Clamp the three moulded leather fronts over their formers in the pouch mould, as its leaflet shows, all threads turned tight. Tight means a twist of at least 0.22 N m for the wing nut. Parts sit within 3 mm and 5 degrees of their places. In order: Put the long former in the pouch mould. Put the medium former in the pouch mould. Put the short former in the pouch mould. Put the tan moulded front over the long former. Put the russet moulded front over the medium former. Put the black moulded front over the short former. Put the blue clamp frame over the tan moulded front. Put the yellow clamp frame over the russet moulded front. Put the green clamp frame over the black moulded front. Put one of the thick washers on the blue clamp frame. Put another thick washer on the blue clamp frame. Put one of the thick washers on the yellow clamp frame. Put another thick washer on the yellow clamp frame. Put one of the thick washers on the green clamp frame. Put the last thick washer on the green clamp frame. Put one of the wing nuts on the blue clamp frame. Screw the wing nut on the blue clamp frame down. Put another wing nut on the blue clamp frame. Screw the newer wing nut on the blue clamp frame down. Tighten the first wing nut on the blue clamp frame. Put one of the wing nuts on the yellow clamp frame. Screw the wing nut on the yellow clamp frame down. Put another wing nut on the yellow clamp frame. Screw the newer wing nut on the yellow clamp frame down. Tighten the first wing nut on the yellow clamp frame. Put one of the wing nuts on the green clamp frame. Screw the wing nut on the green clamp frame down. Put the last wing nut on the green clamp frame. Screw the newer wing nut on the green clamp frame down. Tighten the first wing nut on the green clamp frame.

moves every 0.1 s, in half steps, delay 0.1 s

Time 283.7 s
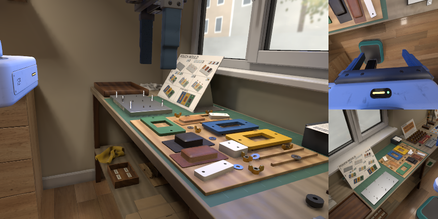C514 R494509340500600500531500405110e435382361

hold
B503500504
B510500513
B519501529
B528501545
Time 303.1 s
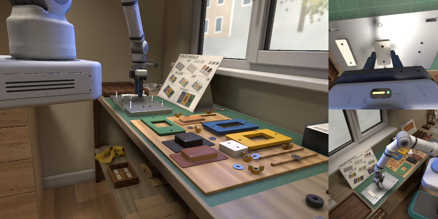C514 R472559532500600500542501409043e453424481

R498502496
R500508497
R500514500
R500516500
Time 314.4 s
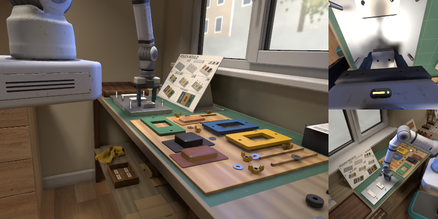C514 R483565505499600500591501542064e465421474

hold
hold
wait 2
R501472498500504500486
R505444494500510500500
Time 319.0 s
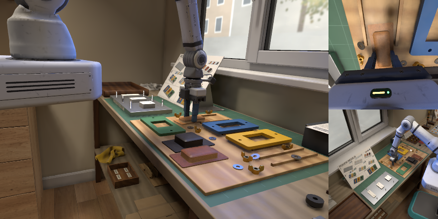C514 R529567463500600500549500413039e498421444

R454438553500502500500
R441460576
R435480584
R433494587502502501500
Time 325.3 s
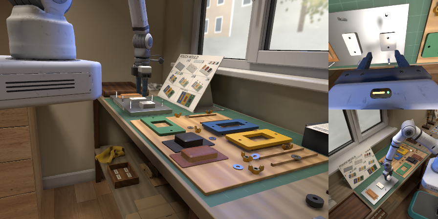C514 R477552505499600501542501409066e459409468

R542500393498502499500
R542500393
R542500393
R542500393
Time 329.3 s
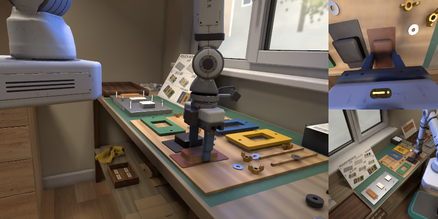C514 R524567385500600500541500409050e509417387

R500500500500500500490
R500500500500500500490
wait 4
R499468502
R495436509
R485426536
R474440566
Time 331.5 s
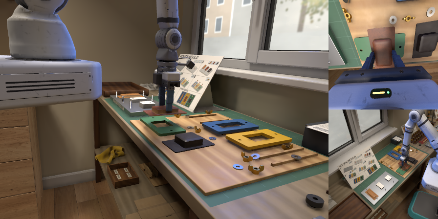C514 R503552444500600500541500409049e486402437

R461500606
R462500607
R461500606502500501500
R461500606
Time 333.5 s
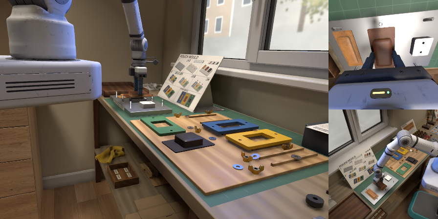C514 R471555531500600500542500409049e453421480

R505514496514500518500
R504516498512500514500
R501514498
R494508501
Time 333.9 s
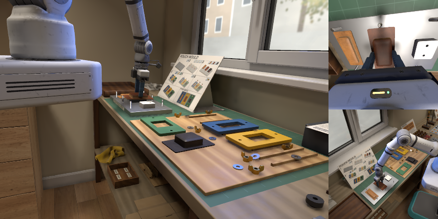C514 R472558531491599507542510410049e457422479

R492504504498500499500
R493506502495500496500
R497512500492500491500
R500516500491500488500
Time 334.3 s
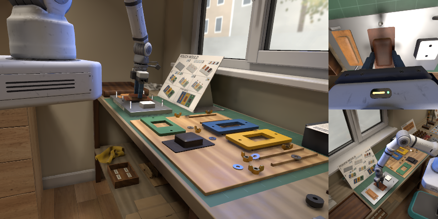C514 R471560531492600506542508409049e456424480

R503518500491500488500
R503512500496500492500
hold
R500502500500500500500
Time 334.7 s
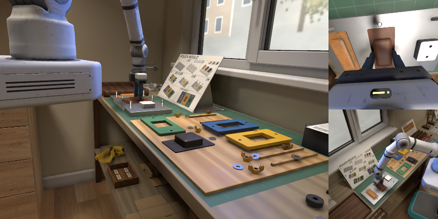C514 R471563531500600500542500409049e454427482

R500502500
hold
R500502500500500500512
hold
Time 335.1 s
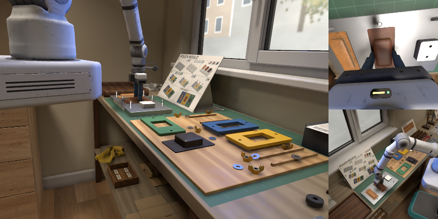C514 R471563531500600500542500409049e454427482

hold
hold
hold
hold
R502468494500500500515
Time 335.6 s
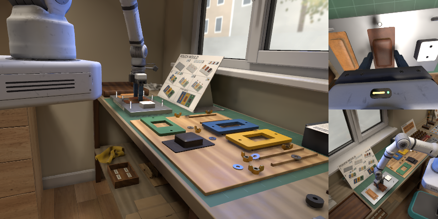C514 R471563531500600500542500409061e454427482

R505442484
R518442453
R531464420
R540482402500498500500
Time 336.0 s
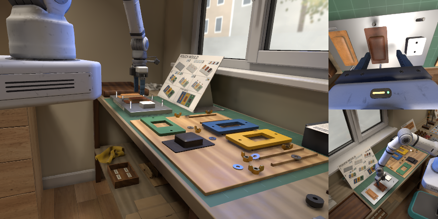C514 R473554527500600500542500409076e454419478

R541492398
R540498397500498500500
R541500398
R541500398
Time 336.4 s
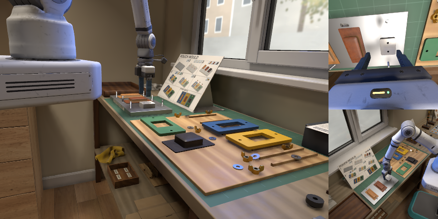C514 R482552503500600501543501410076e461410468

R541500398
R540500397497498500500
R541500398
R541500398500498500500
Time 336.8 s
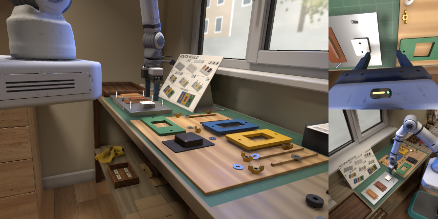C514 R490552482500600500544501410076e470406459

R541500398
R540498397
R540500397
R541500398498498499500
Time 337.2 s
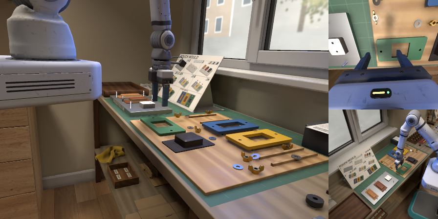C514 R498552463499600501545501411076e480403447

R541500398
R541500398
R541500395
R542500396498498499500
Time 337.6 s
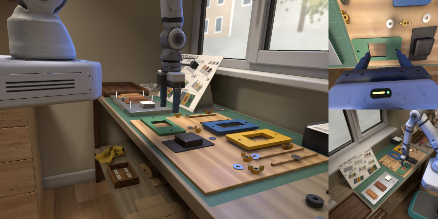C514 R507552439500600501545501411076e489402432

R542500396
R541502398
R540506402
R534516420
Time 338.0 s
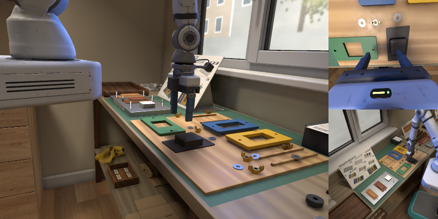C514 R515552417500600501546501411076e496402415

R524522443499498502500
R512516471
R505506491
hold
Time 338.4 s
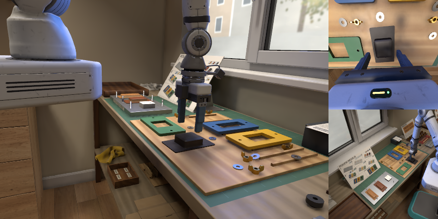C514 R519556407499600500547501412076e501406405

R500500500
R500504500
R502518501
R503536500
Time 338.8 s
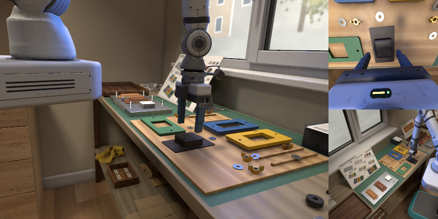C514 R519556407499600500547501412076e501406405

R503546500
R501546498
R500534500
R500522500
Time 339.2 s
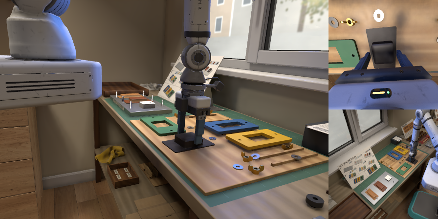C514 R520566407499600500547501412076e507414406

R500510500
hold
hold
R500500500501500498460
R500500500500500500460
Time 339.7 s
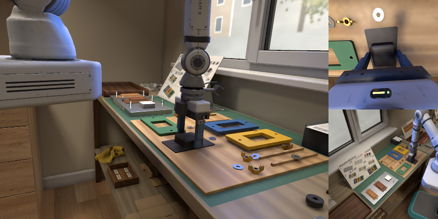C514 R520568407499600500547500412076e509416406

R500500500500500500460
R500498500500500500460
R500498500500500500460
R500500500500500500490
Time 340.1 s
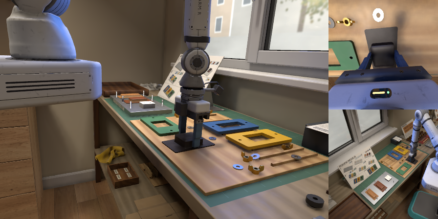C514 R520568407500600500547500412060e509416406

R500500500500500500490
R500500500500500500490
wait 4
R499464502
R495432509
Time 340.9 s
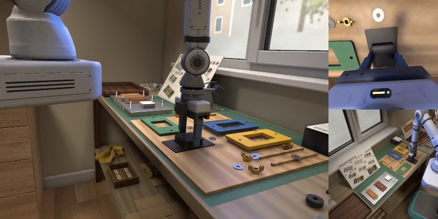C514 R520568407500600500547500412059e509416406

R484424541500502500500
R471440574
R464464599500502500500
R461484606
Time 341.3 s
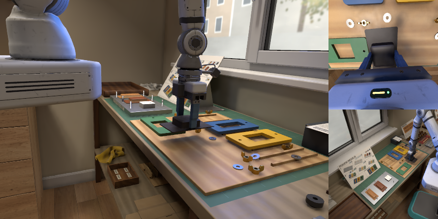C514 R517554415500600500546500411059e498404412

R457496608502502501500
R458498609
R459500612500502500500
R457500611
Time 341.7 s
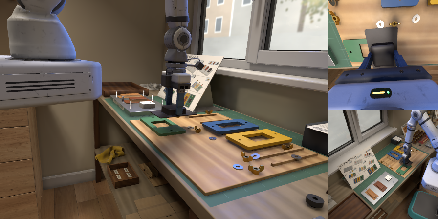C514 R509552434500600500545500411059e491402429

R457500611502502501500
R460500611
R458500609502502501500
R457500611
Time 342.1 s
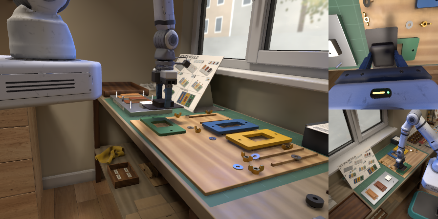C514 R501552457500600500544500410059e481403445

R457500611
R460500611503502500500
R460502611
R459506605502502501500
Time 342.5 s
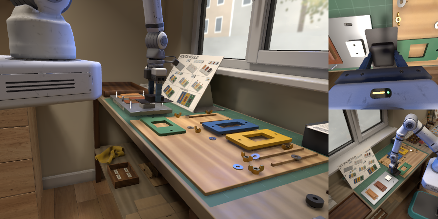C514 R492552483500600500543500410059e471406458

R465514587
R477520563500502500500
R489514534
hold
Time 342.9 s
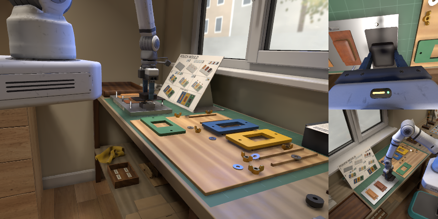C514 R485555502500600500542500409059e464412467

R500500500
hold
R500502500500500503500
R501510498504500511500
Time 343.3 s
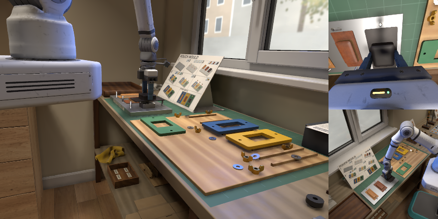C514 R484556503500600500542500409059e464413468

R502518497508498519500
R504518498508498516500
R502514501
R494508501
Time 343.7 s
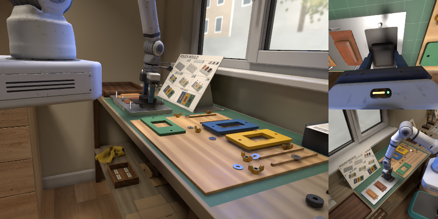C514 R485559503490599504542508410059e469415468

R492506501
R494506501496500495500
R497510500496500489500
R500514500496500489500
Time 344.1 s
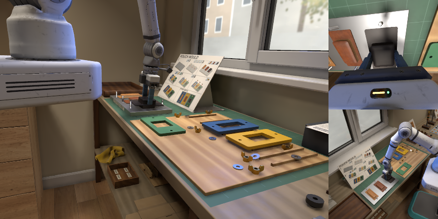C514 R484560503491600504542507410059e469417469

R500516500497500490500
R503516500498500493500
R503514500498500493500
R503510500
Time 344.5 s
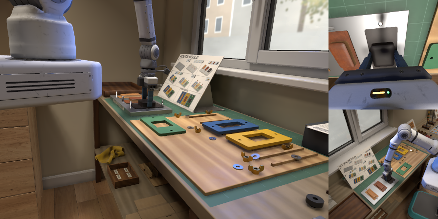C514 R484564503498600501542502409059e467419472

R500504500
hold
hold
R500502500500500500512
hold
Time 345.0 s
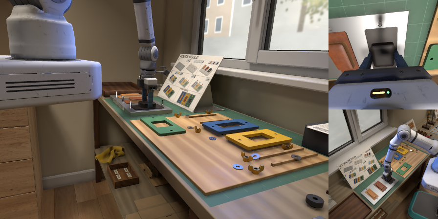C514 R484565503500600500543500410059e466420472

hold
hold
hold
hold
hold
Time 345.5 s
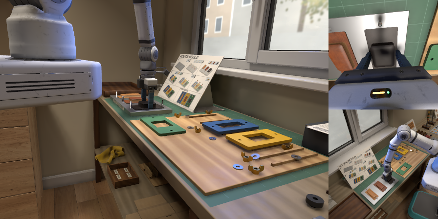C514 R484565503500600500543500410071e466420473

hold
R502468497500500500538
R509438492
R536434473
R565454452
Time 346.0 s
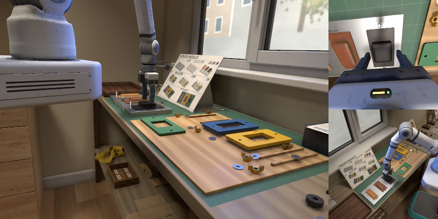C514 R485557502500600500543500410081e466415469

R585476439
R587490436
R587496436
R589498435
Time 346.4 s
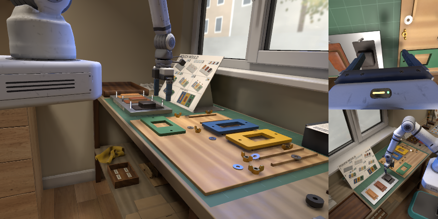C514 R503552489499600500543501410109e474410459

R590500433500502500500
R589500435
R589500437
R589500435
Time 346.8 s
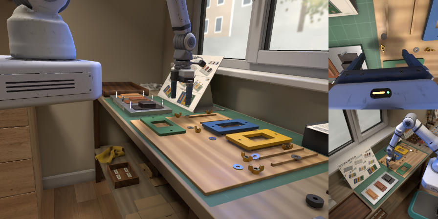C514 R519552477499600501542501409109e486411449

R589500435
R589498435
R589500435
R589500435
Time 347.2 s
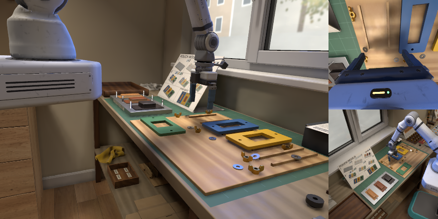C514 R540552462499600501542501409109e496414439

R587502436
R585506439
R569514450
R548522464
